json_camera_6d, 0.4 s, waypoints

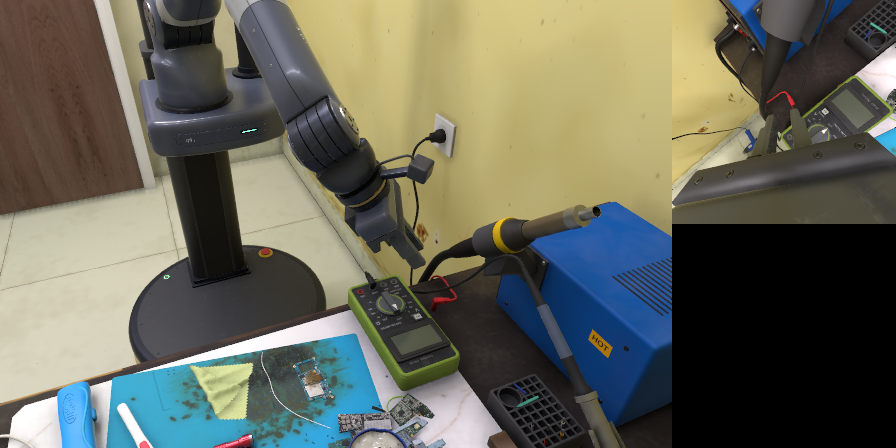R 111 40 702, 56 64 52, -3 65 -76, 21. Camera 541, -1 -82 -58
{"arm": {"position": [0.111, 0.040, 0.702], "rotation": [0.826, -0.411, -0.385, -0.032, 0.649, -0.760], "gripper": 0.021}}

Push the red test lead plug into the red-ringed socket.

{"arm": {"position": [0.120, 0.044, 0.701], "rotation": [0.790, -0.538, -0.293, 0.171, 0.653, -0.738], "gripper": 0.021}}
